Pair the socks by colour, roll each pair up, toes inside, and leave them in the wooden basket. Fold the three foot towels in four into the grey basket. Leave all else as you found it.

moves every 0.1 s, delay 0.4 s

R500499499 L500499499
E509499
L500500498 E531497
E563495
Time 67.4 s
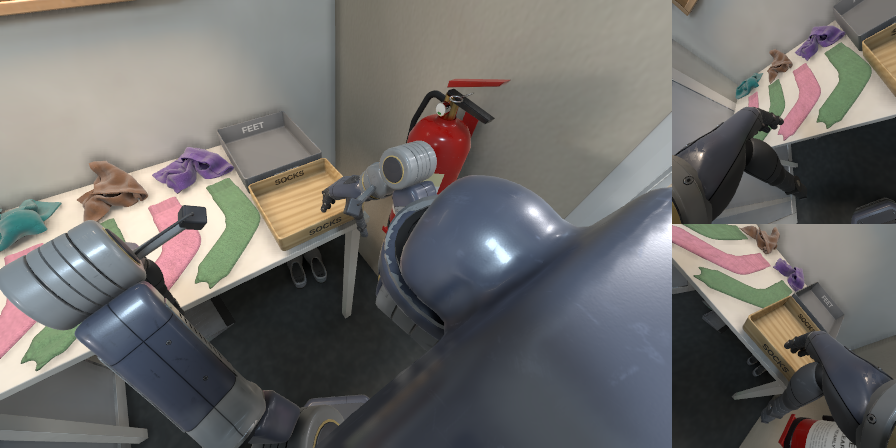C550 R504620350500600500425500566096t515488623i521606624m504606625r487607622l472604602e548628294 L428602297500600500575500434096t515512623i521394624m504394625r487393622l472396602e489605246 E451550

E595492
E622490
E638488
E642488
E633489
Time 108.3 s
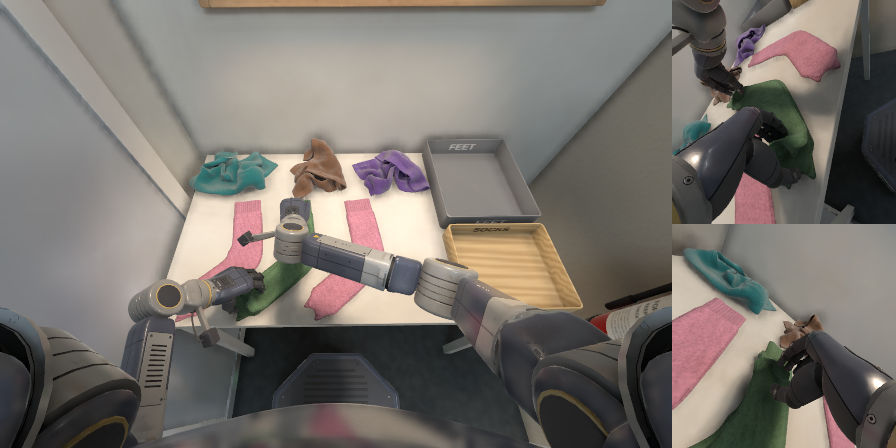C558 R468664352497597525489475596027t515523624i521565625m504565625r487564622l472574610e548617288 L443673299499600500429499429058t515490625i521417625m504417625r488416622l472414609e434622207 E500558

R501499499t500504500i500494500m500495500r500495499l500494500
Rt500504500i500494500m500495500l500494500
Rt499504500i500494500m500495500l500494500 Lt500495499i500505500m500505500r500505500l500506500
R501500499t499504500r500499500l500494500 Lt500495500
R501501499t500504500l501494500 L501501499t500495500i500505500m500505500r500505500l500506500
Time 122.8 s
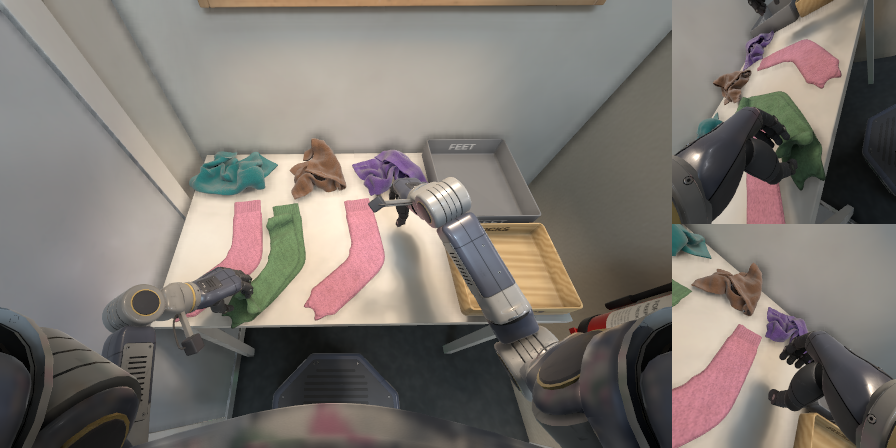C558 R537642346499600505494495600050t515514625i521579626m504579625r487580622l473582610e581625257 L440664295502600501432502427032t515477624i521430625m504430625r488429622l473427609e433619203 E500558

hold
hold
L500500500
hold
hold
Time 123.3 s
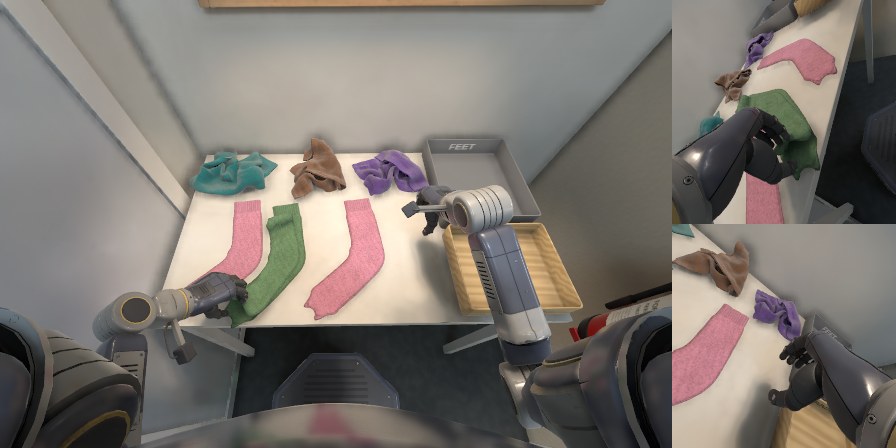C558 R553641339500600501498499600050t515514625i521579626m504579625r487580622l473582610e579626249 L437664293502600502432503427032t515477624i521430625m504430625r488429622l473427609e433617201 E500558

L499500499
hold
R500499499
hold
hold
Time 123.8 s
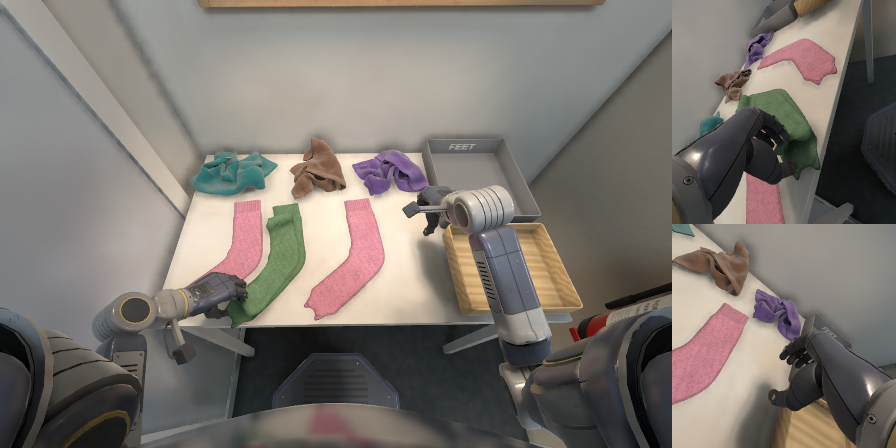C558 R553641339500600500498500600050t515514625i521579626m504579625r487580622l473582610e580626249 L437664293502600502432503427032t515477624i521430625m504430625r488429622l473427609e433618201 E500558

L500502500
L501504500
L501507499
L500508499
L501510500
L501510500
L501510500
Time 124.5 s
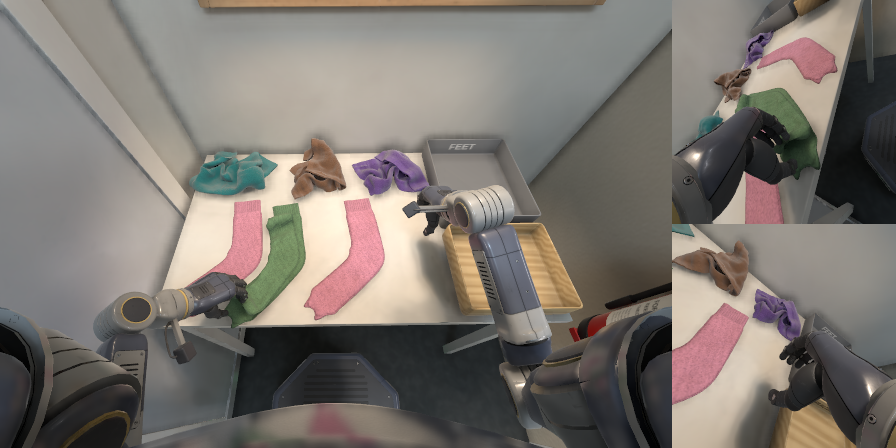C558 R553641339500600500498500600050t515514625i521579626m504579625r487580622l473582610e580626249 L437665293502600502432503427032t515477624i521430625m504430625r488429622l473427609e433618201 E500558

L501509500
L501507500
L500505499
hold
Lm500498501
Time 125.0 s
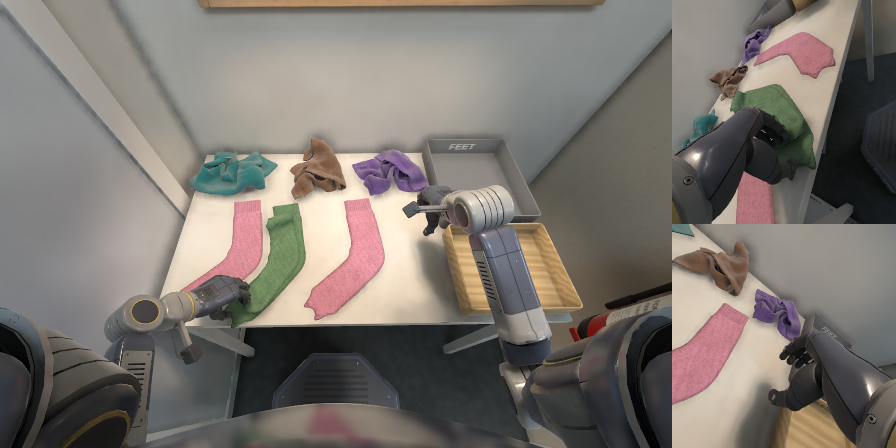C558 R553641339500600500498500600050t515514625i521579626m504579625r487580622l473582610e580626249 L437671293502600502432503427032t515477624i521430625m504430625r488429622l473427609e433618201 E500558

L500503499499500500500
Lm500498502
Lm500497502
hold
L499503498i500498500m500496502
hold
L499503498500500499500m500496502
L499503498501500498500i500498501m500495502
L499503498502500497500
L499503498503500497500
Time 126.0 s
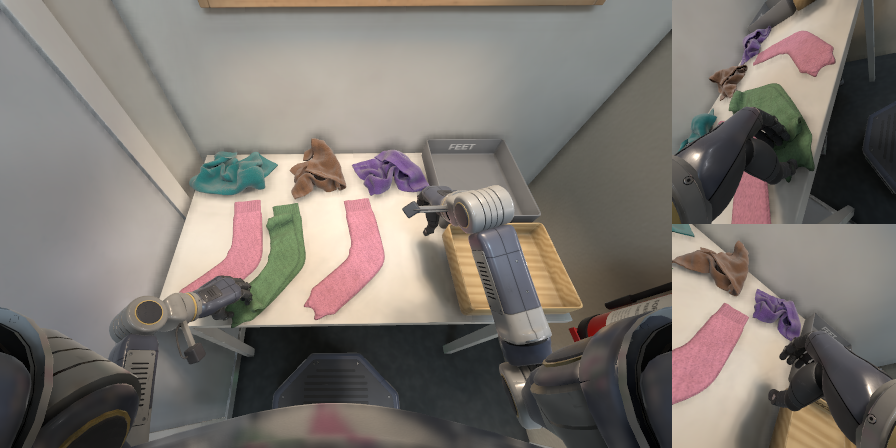C558 R553641339500600500498500600050t515514625i521579626m504579625r487580622l473582610e580626249 L437673294502600503432504427031t515477624i521431625m504431625r488429622l473427609e433618202 E500558

hold
Li499499500
hold
Lt500501501m501496502
Lt499500501i500502500m500499502r500502500l500501500
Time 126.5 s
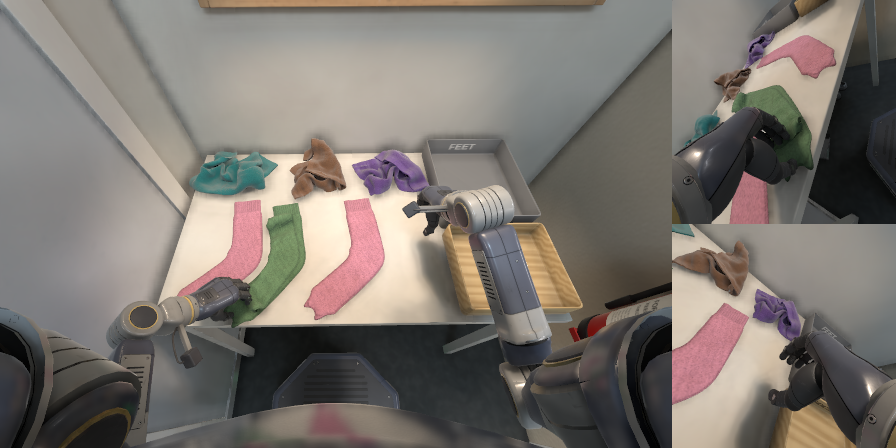C558 R553641339500600500498500600050t515514625i521579626m504579625r487580622l473582610e580626249 L437673294506600507432510427032t515477624i521429626m504430625r488429622l473427609e434617200 E500558

Lt500496501i501506500m500504501r500505500l500504500
L501502500t500495500m500505500r500505500
L501503500t500494500i500506500m500506500r500505500l500505500
L501503500500500499500t500494500i500506500m500506500r500505500l500505500
L501502500t500495500i500506500m500505500r500505500l500505500
L501502500t500495500i500507500m500505500r500505500l500506500
L501502500t500494500i500507500m500505500r500505500l500506500
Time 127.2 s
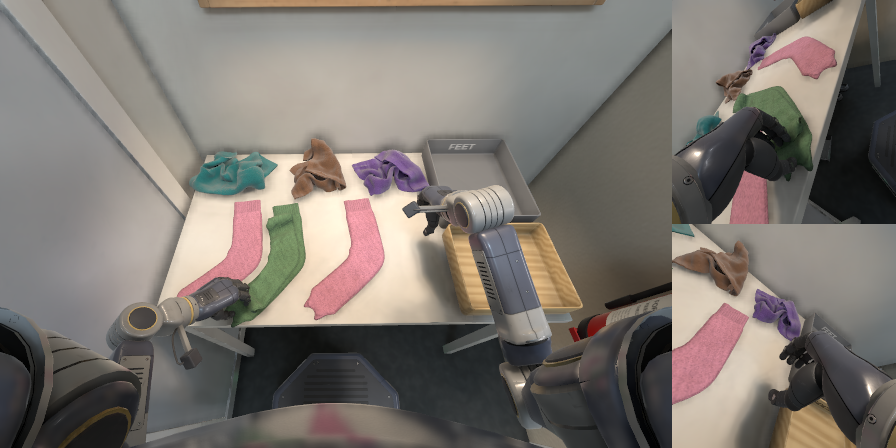C558 R553641339500600500498500600050t515514625i521579626m504579625r487580622l473582610e580626249 L437673294507599508432510427024t515473625i521434626m504433626r488434622l473431609e434617200 E500558

L501502500500500500500t500494499i500508499m500505500r500505500l500506500
L501502500t500494500i500508499m500505500r500505500l500506500
L501502500500500499500t500495500i500508499m500505500r500506500l500506500
Lt500495500i500507499m500505500r500506500l500506500
L500502499t500492499i500506498m500505500r500506500l500506500
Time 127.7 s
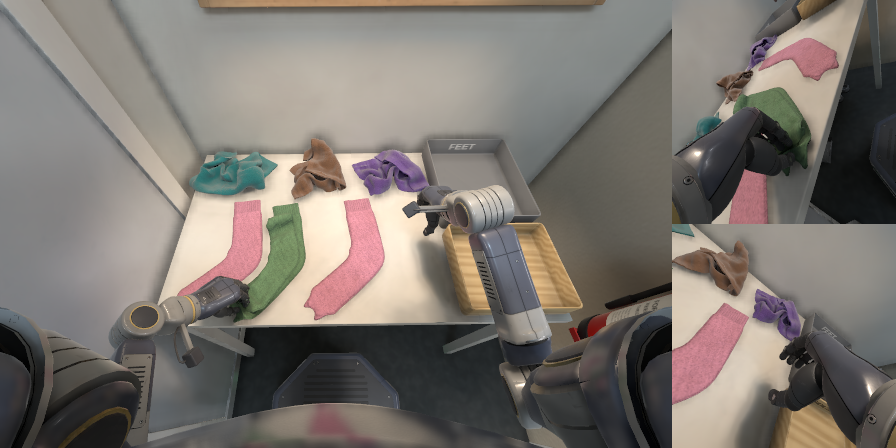C558 R553641339500600500498500600050t515514625i521579626m504579625r487580622l473582610e580626249 L438673295508599508432511427007t515465625i521442626m504442625r488442622l472440610e434618201 E500558

L501502500500501500500i500504499m500505500r500505500
L502502500t500496499i499503499m500505500
L501502500500500500500t501485495i499509497m500503498
Lt503470488i498516494m500506496
L500502500500500499500t505459479i497522490m501509494
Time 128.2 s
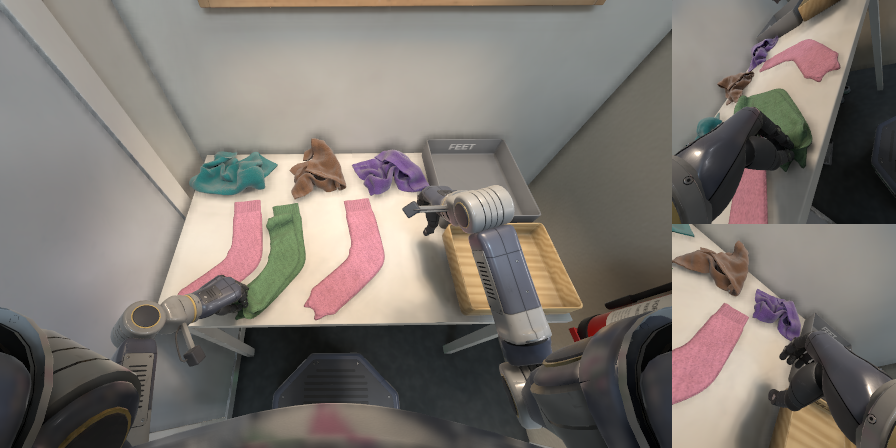C558 R553641339500600500498500600050t515514625i521579626m504579625r487580622l473582610e580626249 L439673296509599509432512427000t515462626i522448626m504448626r487450622l472449610e434618201 E500558

Lt505458478i496522489m501510494
L500502499
hold
Lt507460479
Lm503511495
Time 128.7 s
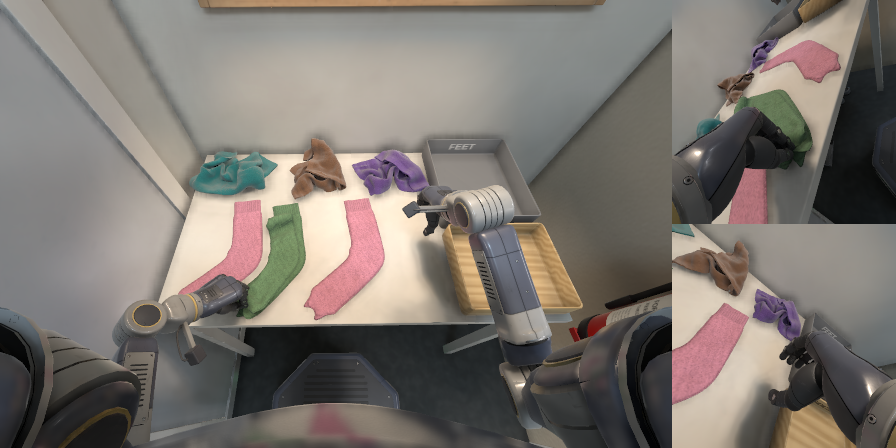C558 R553641339500600500498500600050t515514625i521579626m504579625r487580622l473582610e580626249 L440673296509599509432513428000t514460625i522451625m504449625r487453622l472451610e434618202 E500558

L500500500500500501500
L501498500498500502500
L501495500496500504500
L502491502495500505500
L503489503493500506500
L504489503492500507500
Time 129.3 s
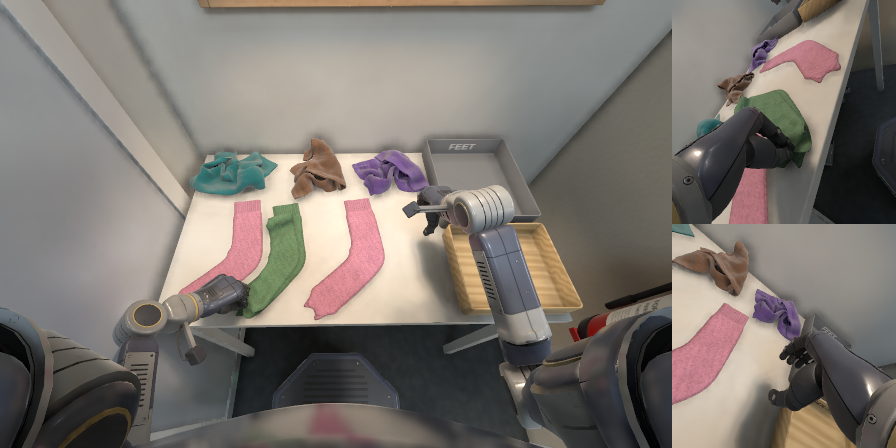C558 R553641339500600500498500600050t515514625i521579626m504579625r487580622l473582610e580626249 L440673296509599509432513428000t513459625i522452625m505448626r487453622l472451610e435618201 E500558

L505490504492500508500
L506491505492500508500
L506492505492500508500
L506492506493500507500
L506494505494500506500
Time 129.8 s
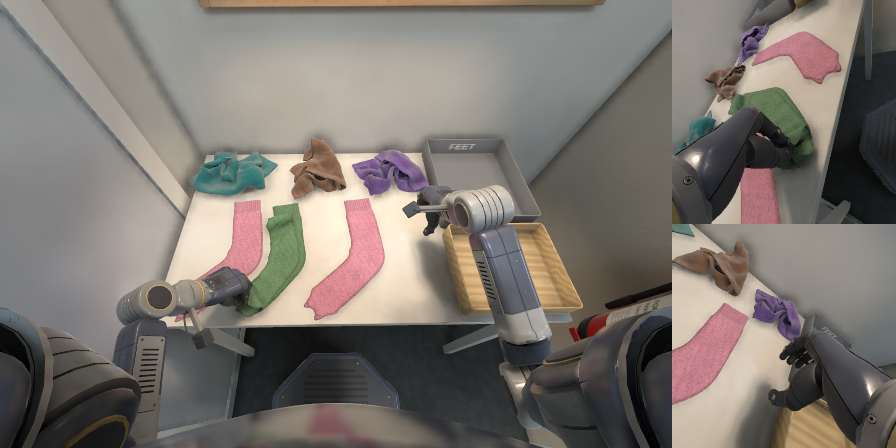C558 R553641339500600500498500600050t515514625i521579626m504579625r487580622l473582610e580626249 L441668297497600496432496427000t513459625i522452625m506448626r487453622l472451610e433621206 E500558

L505496504495500505500
L504498503496500504500
L502499501
hold
hold
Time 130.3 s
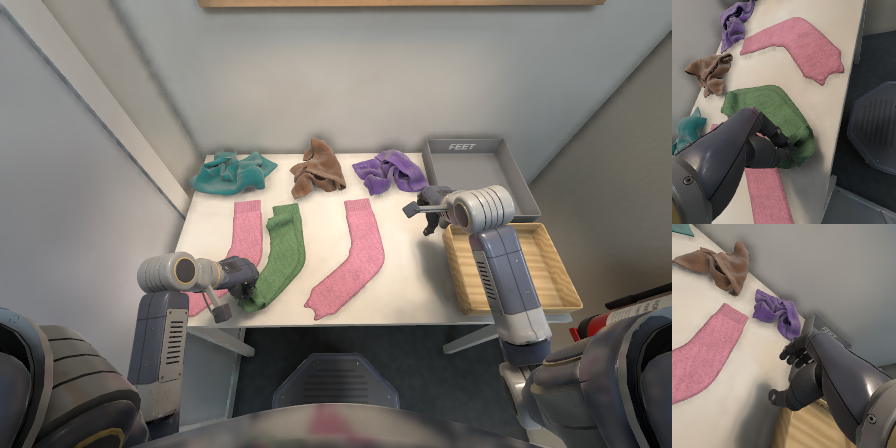C558 R553641339500600500498500600050t515514625i521579626m504579625r487580622l473582610e580626248 L444664300484597483433477429000t513459625i522452625m506448626r487453622l472451610e435627217 E500558

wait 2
L502500501498500502500
L504501504496500503500
L506501506495500505500
L508500508493500507500
L509501508492501508500
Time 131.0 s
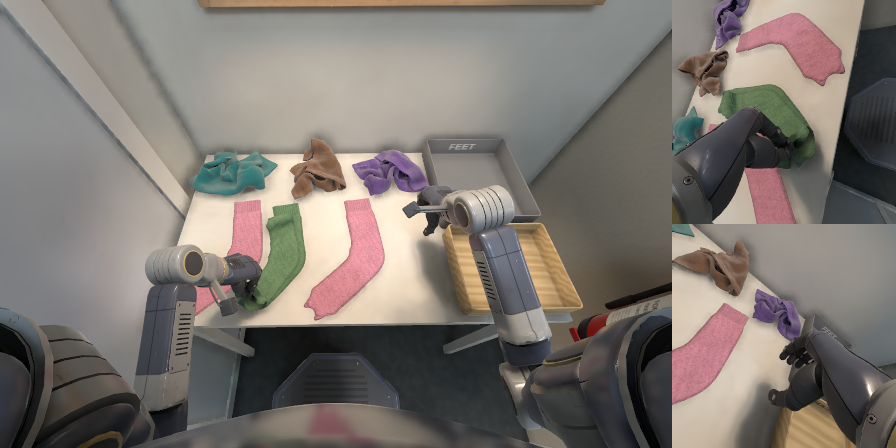C558 R553641339500600500498500600050t515514625i521579626m504579625r487580622l473582610e580626249 L444664301482596481434473430000t513459625i522452625m506448626r487453622l472451610e436628221 E500558

L509501509492501508500
L509501509491500509500
L509502509491500509500
L509505508492500508500
L509508508492500508500
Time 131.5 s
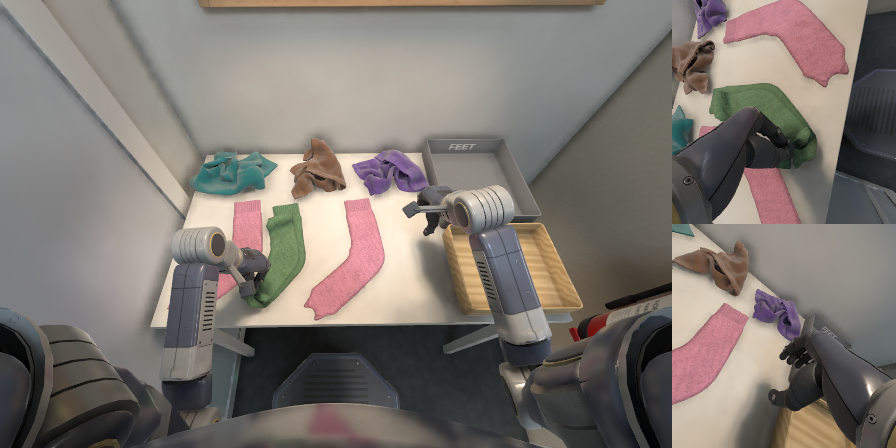C558 R553641339500600500498500600050t515514625i521579626m504579625r487580622l473582610e580626248 L447664304472591470437459434000t513459625i522452625m506448626r487453622l472451610e443631232 E500558

L508510507492500508500
L507510507493500507500
L505509505495500505500
L504508503496500504500
hold
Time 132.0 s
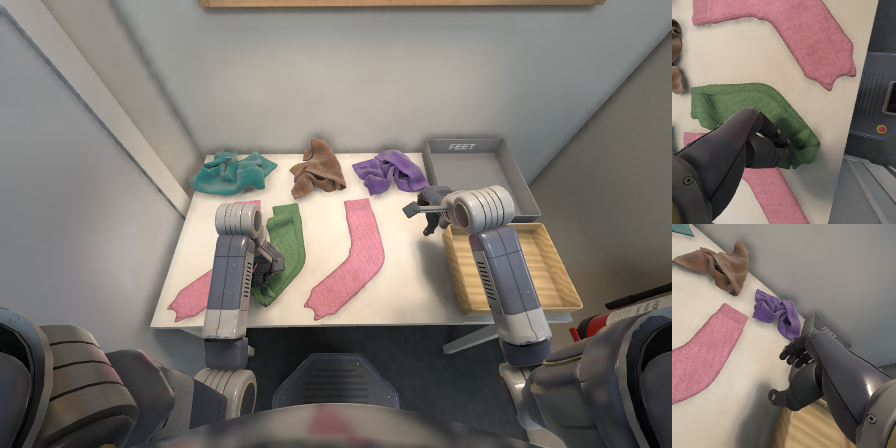C558 R553641339500600500498500600050t515514625i521579626m504579625r487580622l473582610e579626248 L452666308458579455446439443000t513459625i522452625m506448627r487453622l472451610e454631246 E500558

L500501500
hold
hold
L499499499t507462480i497519490
L499499498t505472487i498512494m498508495r500496500l500497500
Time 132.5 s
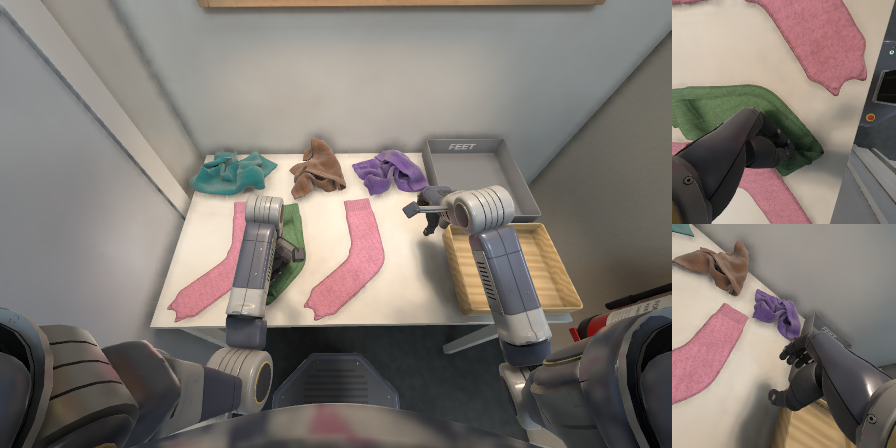C558 R553641339500600500498500600050t515514625i521579626m504579625r487580622l473582610e579626248 L454670311451570448452429449000t513458625i521452625m506448627r487453622l472451610e459630252 E500558

L498499498t503493496i499495501m498498498r500494499l499491500
L498498498t502509499i499492499m499490499r500489500l500486500
L498498498t503514500i499488500m500491499r501492500
L499498498t502514501i500487501m500493500r500491500
Lt500506501i500493501l501497500
Lt500501500
hold
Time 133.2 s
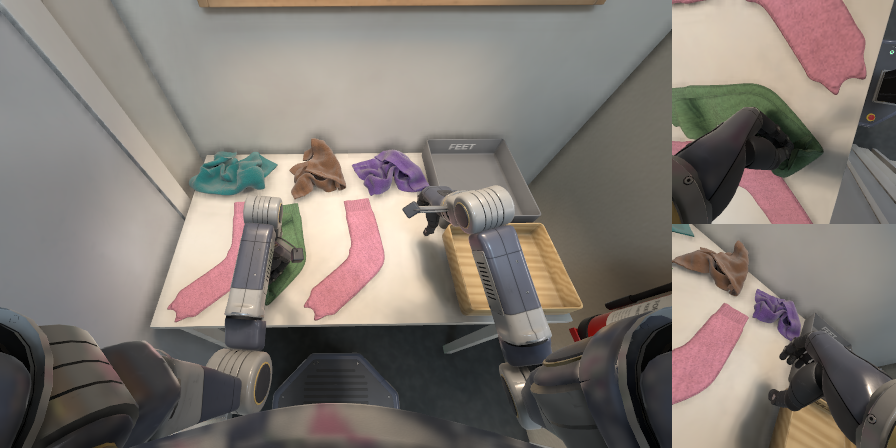C558 R553641339500600500498500600050t515514625i521579626m504579625r487580622l473582610e579626248 L454670311451570448452429449000t513454623i521449625m504446626r487448621l471445610e459630252 E500558

hold
Lm500498501
Lt500502501i500498500m500496501r500497500l500498500
L501497500501500499500t500511500i500490500m500486500r500489500l500491500
L502492502503500497500t500518500i500482500m500477499r500483500l500484500
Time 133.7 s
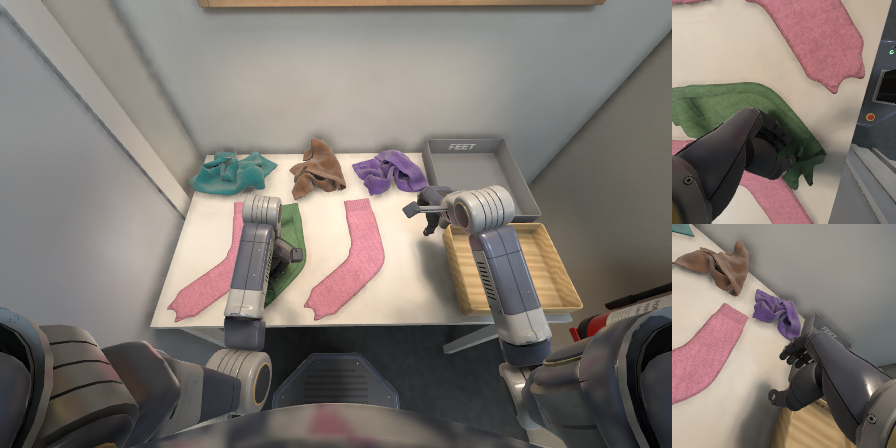C558 R553641339500600500498500600050t515514625i521579626m504579625r487580622l473582610e579626248 L453670310451570448452429449016t515469624i521437626m504438625r487438621l473435610e458630252 E500558

L504488504505500496500t500519500i500482500m500476499r500486501l500484500
L504486505506500494500m500478498r500488500
L503488503508500492500l500494499
L500491499510500491500m500502501l500496499
L498493497511500490500m500509502
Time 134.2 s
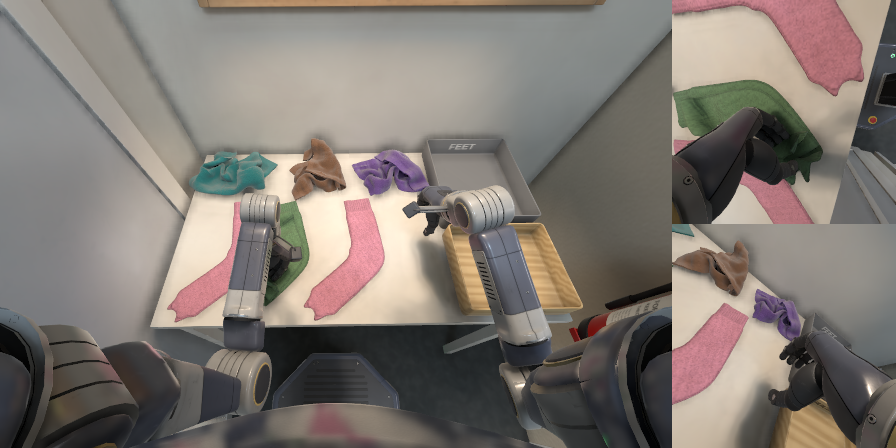C558 R553641339500600500498500600050t515514625i521579626m504579625r487580622l473582610e579626248 L454667311453573450450432447044t515482624i521424626m504421625r487424622l473423610e458630252 E500558

L497494497511500489500l500499500
L497495497511500489500
L497496496511500489500
L497496496511500489500m500501500
L496497495511499489500
